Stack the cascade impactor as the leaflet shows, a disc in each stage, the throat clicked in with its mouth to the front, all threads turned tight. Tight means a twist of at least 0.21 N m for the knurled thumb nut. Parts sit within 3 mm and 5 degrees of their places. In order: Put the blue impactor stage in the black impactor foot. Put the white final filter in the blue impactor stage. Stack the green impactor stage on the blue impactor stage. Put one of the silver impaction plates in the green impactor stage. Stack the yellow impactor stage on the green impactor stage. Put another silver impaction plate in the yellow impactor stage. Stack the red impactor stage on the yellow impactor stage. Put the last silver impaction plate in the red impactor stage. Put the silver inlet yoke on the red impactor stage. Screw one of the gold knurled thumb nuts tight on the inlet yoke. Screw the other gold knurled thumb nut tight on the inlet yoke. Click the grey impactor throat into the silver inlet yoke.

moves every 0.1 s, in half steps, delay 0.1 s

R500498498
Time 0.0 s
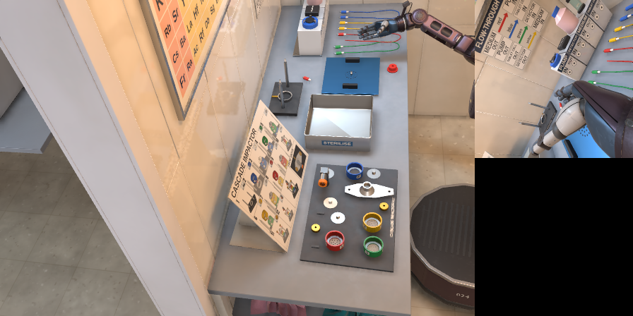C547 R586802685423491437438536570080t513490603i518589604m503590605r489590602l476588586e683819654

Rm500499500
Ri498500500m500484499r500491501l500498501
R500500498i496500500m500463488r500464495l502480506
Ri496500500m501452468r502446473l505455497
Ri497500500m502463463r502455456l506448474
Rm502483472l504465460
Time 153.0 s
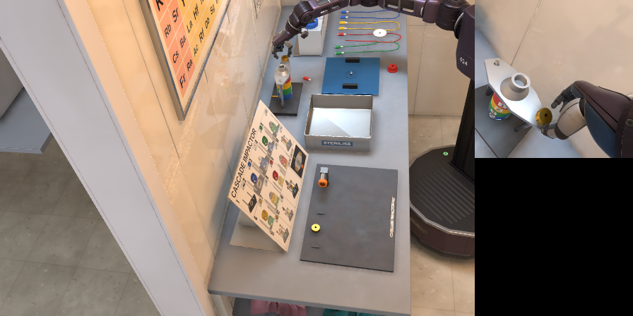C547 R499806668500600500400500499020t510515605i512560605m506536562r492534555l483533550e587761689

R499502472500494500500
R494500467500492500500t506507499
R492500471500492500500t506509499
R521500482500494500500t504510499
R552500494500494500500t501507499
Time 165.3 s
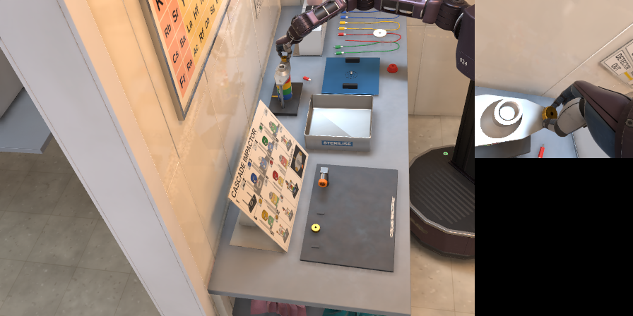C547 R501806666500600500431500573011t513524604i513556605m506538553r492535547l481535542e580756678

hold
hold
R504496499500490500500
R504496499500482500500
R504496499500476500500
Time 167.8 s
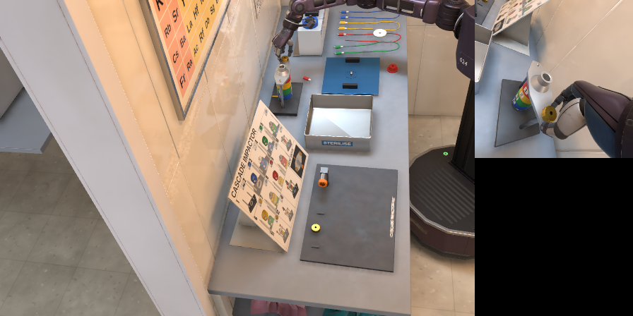C547 R501806666501600500420501440018t513517604i512561605m506536562r492534554l482533547e584761686

Rr500500501l500500501
Rr500499501l500500501
R504498497l501500502
hold
hold
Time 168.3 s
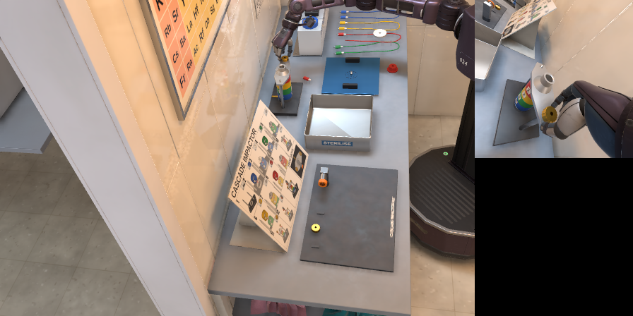C547 R501806666500600500426500432018t513517604i512561605m506536562r492534556l482533549e583762685

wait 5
Rt499504500i500495500
hold
Ri500495500
Rt500504500i500501500
Rt501512497i502486496r500500499l500500499
Rt503527490i505472488m500500498r500500498l500500498
Rt505538481i508461478m500500497r500500497
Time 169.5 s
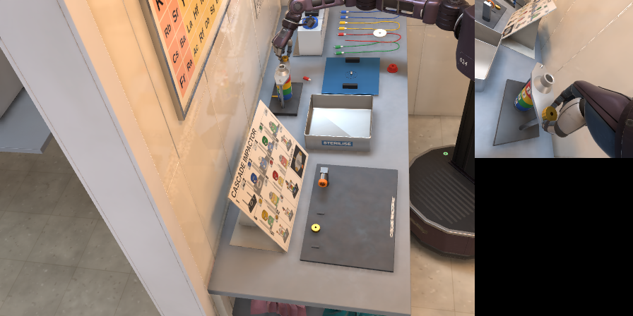C547 R501806666500600500426500432012t512522604i512558605m506536562r492534555l482533549e583762685

Rl500500498
Rt506537481i508462479m500500497r500500498l501500498
R504498499500502500500m500500497r500500498
R504498499500506500500t506535483i507464481r500500498l500500498
R502498500500508500500t504527489i505470487m500500497r500500498l500500498
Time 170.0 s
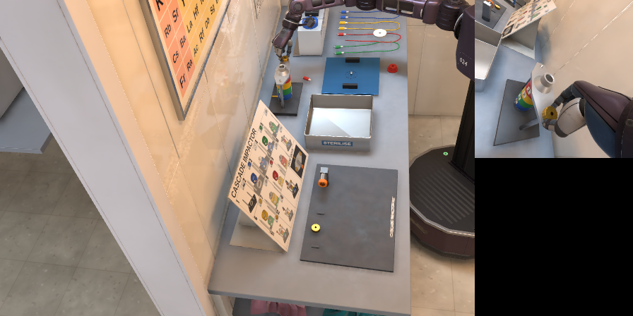C547 R501806666500600500426500433010t512524604i512557605m506536557r492533552l483533546e583762685

R502498500500508500500t503519493i504477492r500500498
R504498497500510500500t503516495i503480494m500500497r500500498l500501498
R504498497500512500500r500500498
R504498499500516500500t503519494i502478492m500501498r500501498
R504498499502520500500t505524491i503474489l500501499
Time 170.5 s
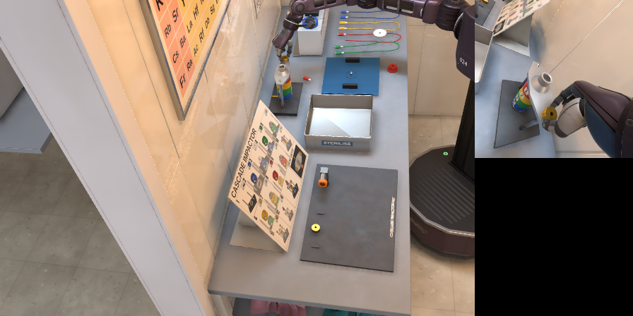C547 R501806666500600500420500440011t512522604i514557606m506536554r492533549l482534544e585761687

R504498499502524500500t505528489i504471487
R504498499500520500500t505531486i506468484m500501500r499501499
Rt506535483i507465481
R504498499500504500500t507538480i508462478
Ri508462478r500501499
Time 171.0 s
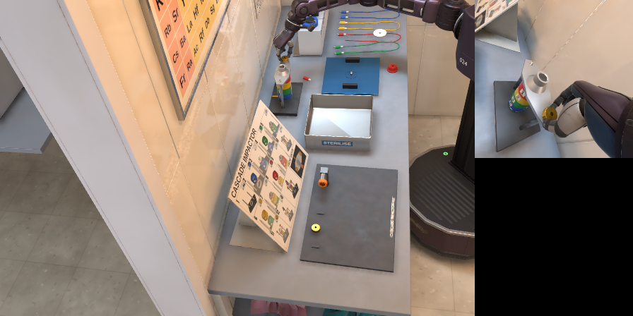C547 R501806666500600500412500452011t512523604i512556605m506538553r491535547l482535543e587761689

hold
Rt506537481
R504498499500508500500
R504498499500514500500
R504498499500512500500
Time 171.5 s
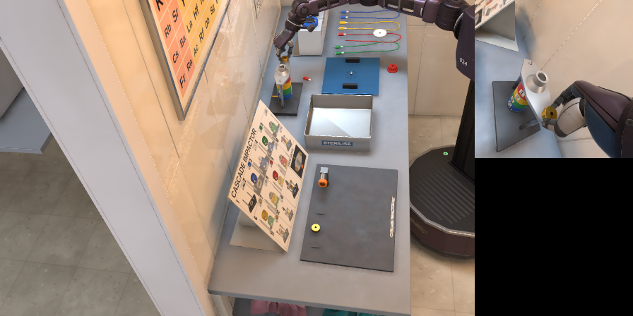C547 R501806666500600500411500455011t513524604i512557605m506538553r492536547l482535543e587761689

hold
hold
R504498499500508500500
R504498497500514500500
R504498499500512500500
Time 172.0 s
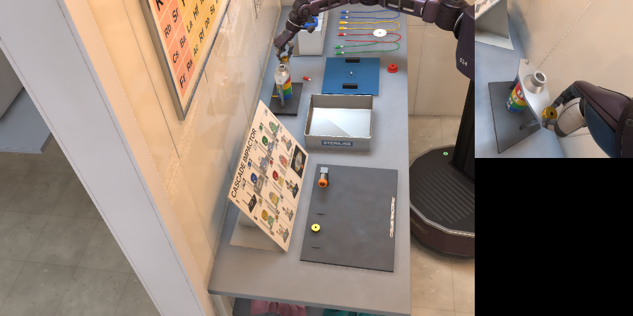C547 R501806666500600500408500460011t513524604i512557605m506538553r492536547l482535543e587760690

hold
hold
R502498498502508500500
R502498498502516500500
hold
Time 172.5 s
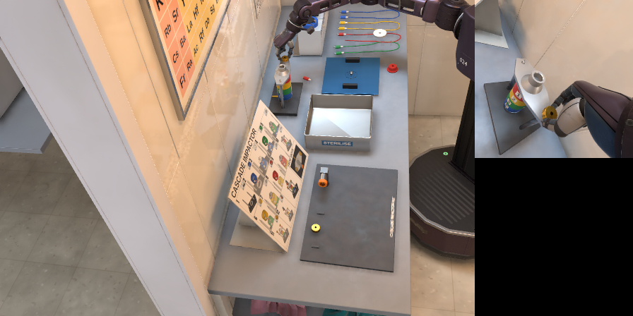C547 R501806666500600500405500468011t513524604i512557605m506538553r492536547l482535543e588760691

hold
Rt504534483i507464481r500501500
Ri508463479
Rt505536481i508462478
R504498499500506500500t503530487i506468485m500500499r500501499l500501499
R504498499500512500500t502522492i504475490m500501498
R504498499500514500500t502516495i503480494
R504498497t502519494i502478492
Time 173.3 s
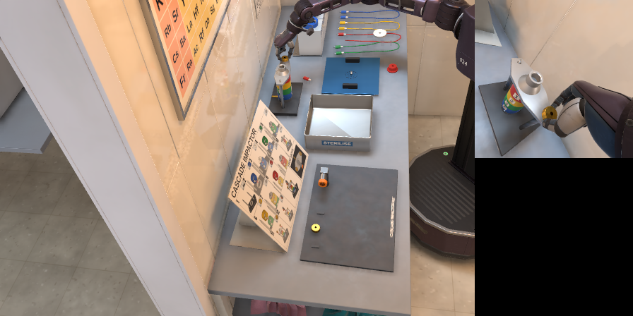C547 R501806666500600500403500474011t513523604i513557605m506538552r492537546l482536542e588760691

Rt504523491i500474489m500499501l500499500
Rt505527489i504470487r500499501
Rt506531486i506468484
Rt506534483i507465481l500500501
Rt506537480i508462478
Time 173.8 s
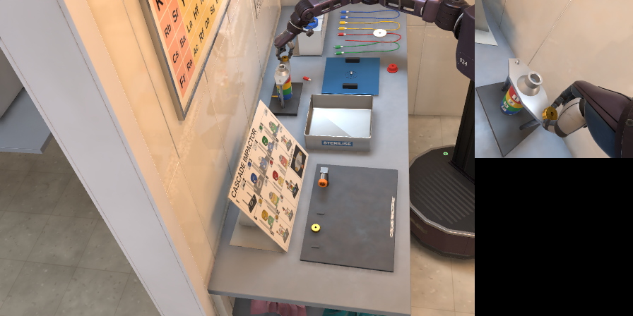C547 R501806666500600500402500478011t512523604i512556605m506538552r492536547l481535542e588760691

R504498499500504500500
R502498500500512502500e500492500
R502496500500514502500t506536481
hold
hold
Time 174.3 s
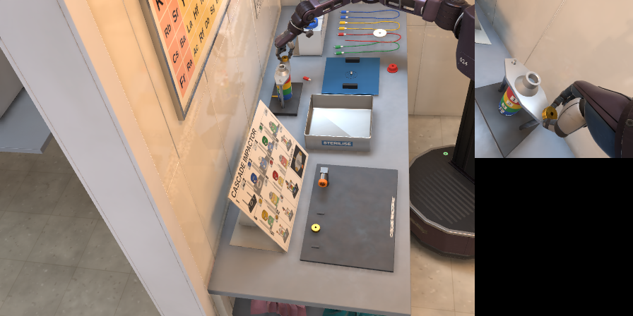C547 R501806666500600500401500484011t512524604i513557605m506538552r492536547l481535543e588759691

hold
R502498500500508500500
R502498500500516500500
hold
hold
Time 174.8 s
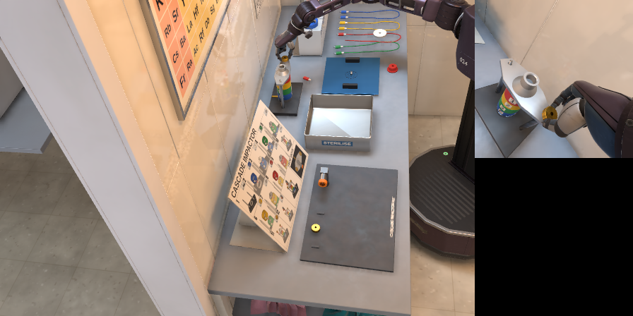C547 R501806666500600500400500491011t512524604i513556605m506538552r492536547l481535543e588758691

hold
R502498500500508500500
R502498500500516500500
hold
R502498500500506500500
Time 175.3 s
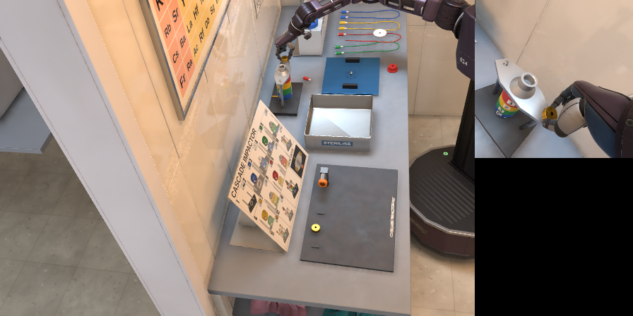C547 R501806666500600500400500497011t512524604i513556605m506538552r492536547l481535543e588758691

hold
hold
R502498500500508500500
R502498500500514500500t507537480
R502498500500512500500
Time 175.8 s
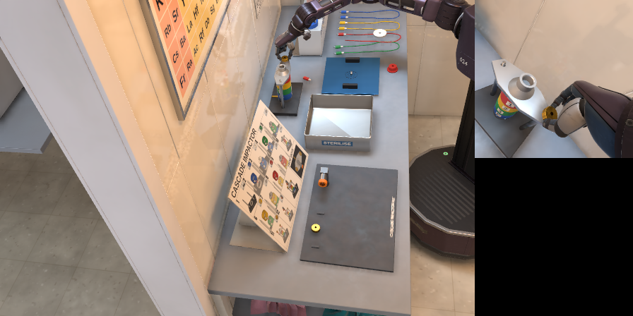C547 R501806666500600500400500503011t512524604i513556605m506538552r492536547l481535543e588758691

hold
hold
R502498500502508500500
R502498500502516500500
hold
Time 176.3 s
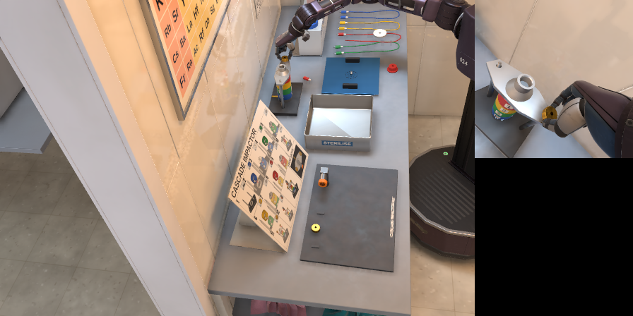C547 R501806666500600500400500509011t513524604i513557605m506538552r492536547l481535543e587758690

hold
hold
R504498499500514500500
R504498499500526500500
R502498500500532500500
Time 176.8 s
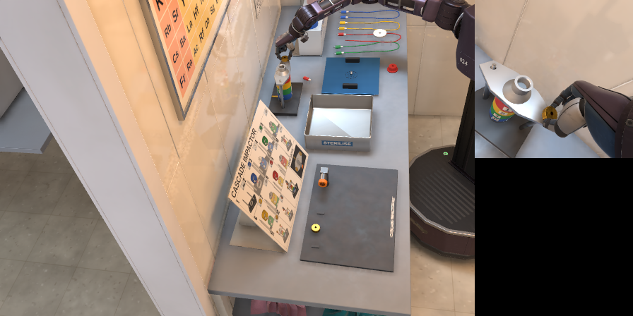C547 R501806666500600500402500518011t512524604i513557605m506538552r492536547l481535543e587758689

R502498500500530500500
R504498499500520500500
hold
Rt510536480i507462478
hold
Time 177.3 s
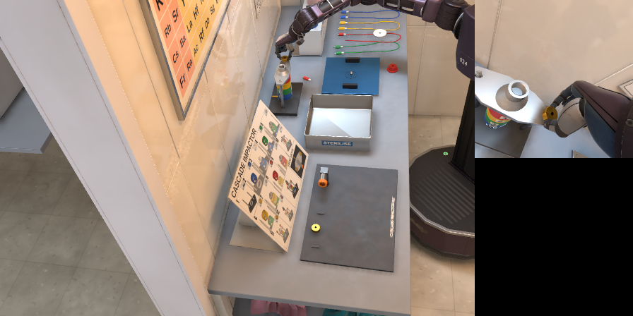C547 R501806666500600500406500534011t511524604i514557605m506538552r492536547l481535543e585757687

hold
R504498499500510500500
R502498500500518500500
R502498500500516500500
hold
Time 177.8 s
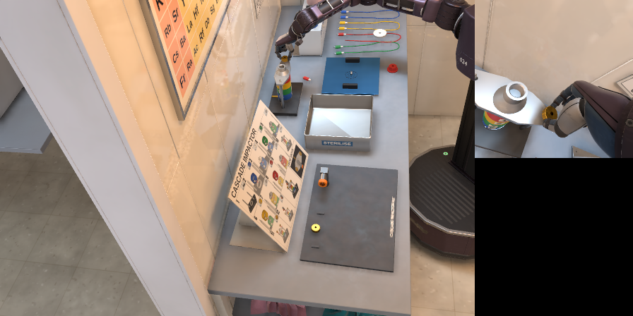C547 R501806666500600500409500541011t512524604i514557605m506538552r492536547l481535543e585757686

hold
hold
hold
R504498499500492500500
R504498499500482500500
R504498499500476500500
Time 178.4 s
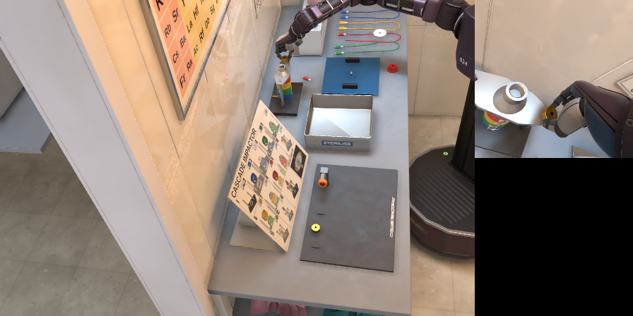C547 R501806666500600500408500538011t513524604i513557605m506538552r492536547l481535543e585757686

R504498499500478500500
R502496500500486500500
hold
hold
hold
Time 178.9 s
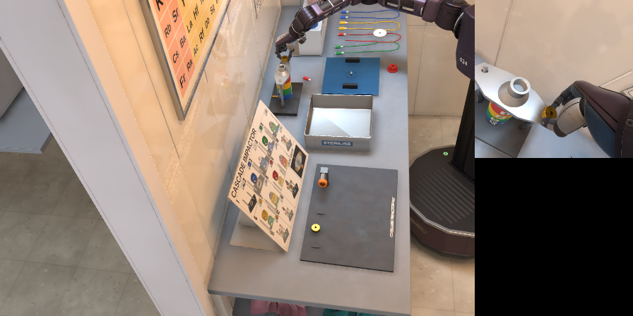C547 R501806666500600500403500526011t516524604i513557605m506538552r492536547l481535543e586758688

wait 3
R502496498
Re500494498
hold
hold
Rt504536481
R502496498500500500500t502520493i504479492
R502496498500498500500t501500500i500499500
Rt501498500i500502500
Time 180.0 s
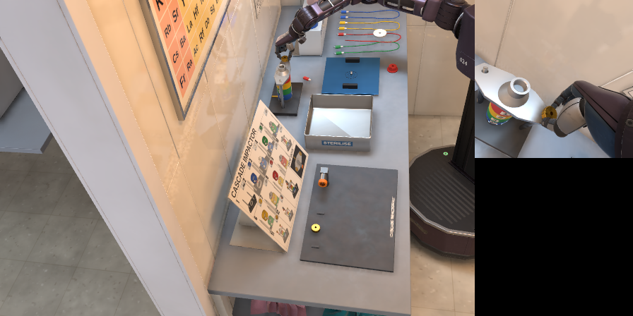C547 R501806666500600500403500526011t515523604i513557605m506538552r492536547l481535543e586757688

R504496497500498500500t501497500i499504500
R504498497500496500500t500492500i500507500m500499502r500500501l500500501
Rt498492500i500508500m500499505r500498503l501498504
R502496500500498500500t498495500i500503500m499500506r500498505l500499503
R502486500t498499500m499501506r500499503l501498504
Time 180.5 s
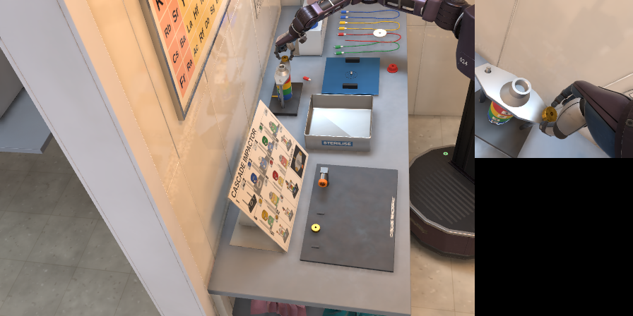C547 R501806666500600500403500523022t515516604i513564606m506537554r492536548l481535544e586757689

R502476500i500498500m500500505r500500502l500500502
R502466500t499501500m500499504r500500502
R502470500l500500501
R502482498l500500501
Rr500500502l500500501
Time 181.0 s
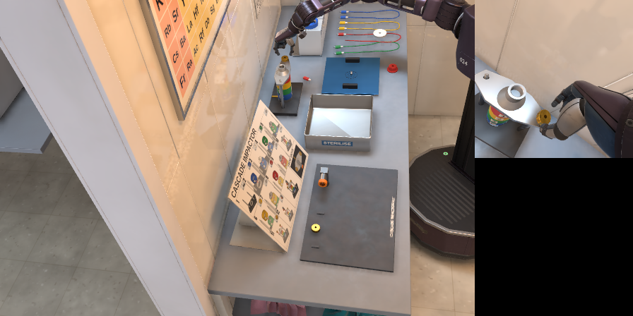C547 R501800666500600500403500523022t513515604i513564605m505536562r492534553l482534548e587756689

Rl500500501
Rr500500502l501499502
hold
hold
R502500500
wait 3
R502500500500492500500
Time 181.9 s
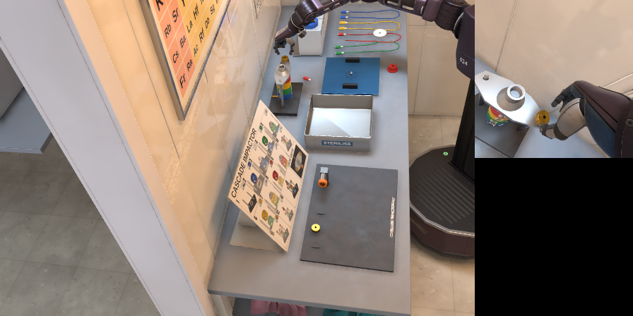C547 R501800666500600500403500523022t513515604i513564605m505536562r492534555l482533550e587756689

R502502500500482500500
R502502500500472500500
R502502500500466500500
R502502500500464502500
R502504500500462502500
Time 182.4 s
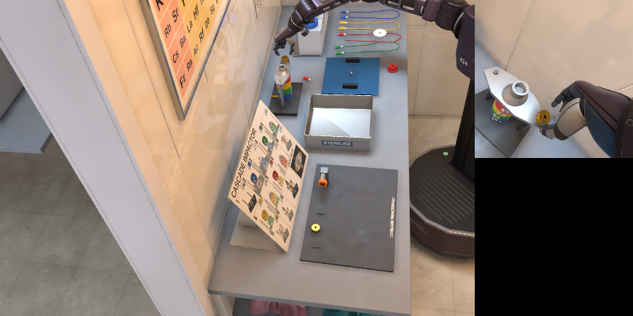C547 R501801666500600500400500509022t513515604i513564605m505536562r492534555l482533550e588757690

R502504500500462500500
R502502500500462500500
R502504500500466500500
R504508499500472500500
R504518497500482500500
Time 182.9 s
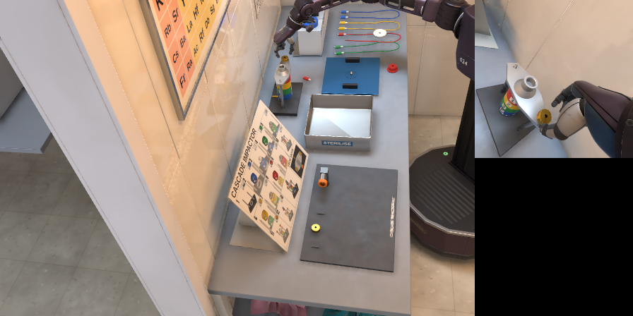C547 R501802666500600500404500474022t513515604i513564605m505536562r492534555l482533550e588759691

R502524498
R502518498500498500500
hold
R504500499
hold
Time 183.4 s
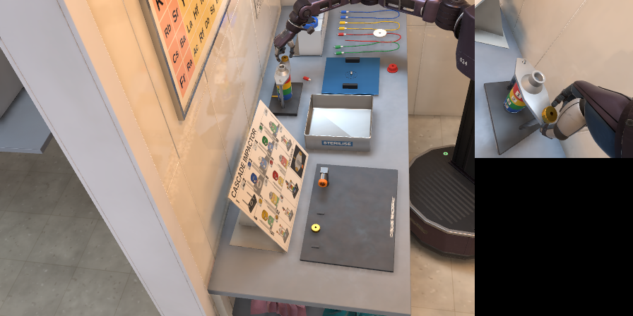C547 R501806666500600500406500466022t513515604i513564605m505536562r492534555l482533550e588760690

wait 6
Rt500504500i500495500
hold
R500498498500502500500t500504500i500495500
R500498498500504500500t500504500i500494500
R502498500500506500500i500494500
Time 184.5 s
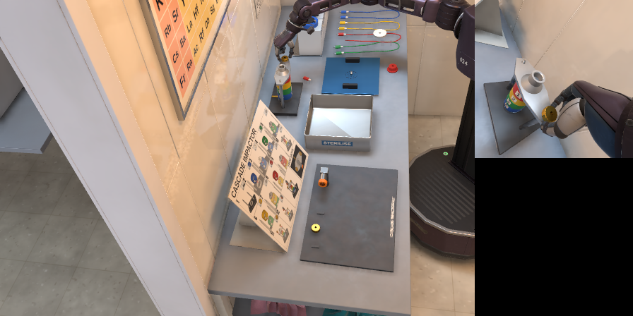C547 R501806666500600500406500467016t513519604i513559606m505536562r492534555l482533550e588760691

R504498499500508500500t499503500i500494500e502494502
R504498499500510500500t499500500i500497499e502492502
R504498499500512500500t501514496i503482494m500500499r500500499l500500499
R502498500500514500500t503529489i505469485m500500497r500500497l500500498
R502498500500518500500t506538481i508461477
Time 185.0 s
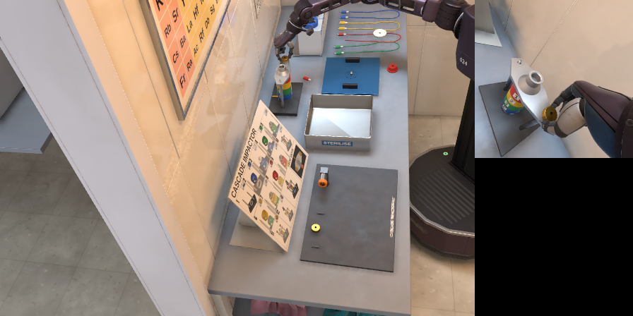C547 R501806666500600500403500474012t512522604i514556606m505536562r492534555l482533550e588759691

R504498499500524500500m500500497l501500498
R504498499502528502500t506538480m500500497r500500498l501501498
R504498499502532502500r500500498
R502496502500532500500t509537481m500500497r500500498l500500498
R502498502500522500500
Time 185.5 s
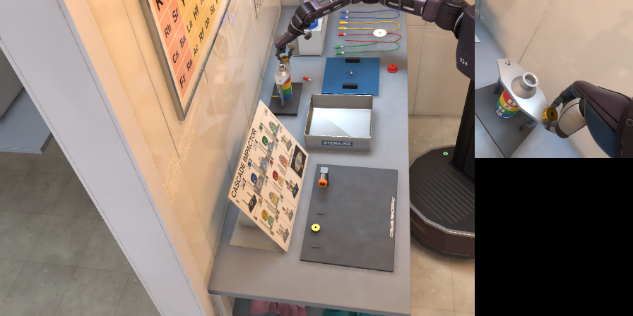C547 R501806666500600500400500497010t508523603i514555605m505536557r492534551l483533547e588758691

R503498504500510500500t512537480m500500497r500500498l500500498
hold
hold
R503498504500512500500t514537480m500501499r499501498l500501498
R503498504500522500500
